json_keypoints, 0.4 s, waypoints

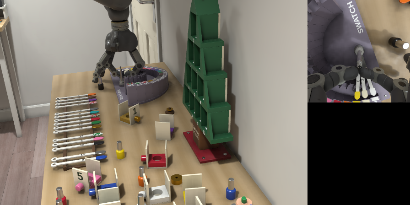R 802 102 27, 0 0 -100, -54 84 0, 1, tips 0 -13 158, 30 102 172, 0 11 161, -30 102 172. Camera -6 -944 513, 61 68 -41, 72 -69 -6
{"arm": {"points": [801.9, 102.4, 147.3, 807.6, 93.7, 27.3, 796.3, 111.2, 27.3], "thumb": [0.0, -13.3, 157.7], "index": [30.3, 102.1, 172.4], "middle": [0.0, 10.9, 160.9], "ring": [-30.3, 102.3, 172.2]}}

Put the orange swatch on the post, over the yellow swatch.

{"arm": {"points": [801.6, 102.6, 179.2, 808.6, 91.9, 59.2, 794.7, 113.4, 59.2], "thumb": [0.0, -15.2, 157.4], "index": [30.3, 115.1, 164.4], "middle": [0.0, 13.3, 160.8], "ring": [-30.3, 116.9, 163.7]}}
